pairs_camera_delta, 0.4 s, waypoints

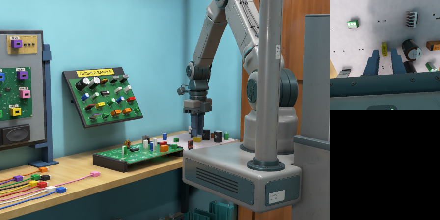R 119 80 1902, 0 99 14, 67 -11 74, 22. Base. Camera 407, 0 -99 -15

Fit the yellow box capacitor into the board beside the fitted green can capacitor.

position x=-1 y=+16 z=+1 rotation rx=+0.1 ry=+0.0 rz=+0.0 | base forward=+0 left=+0 turn_left=+0.0
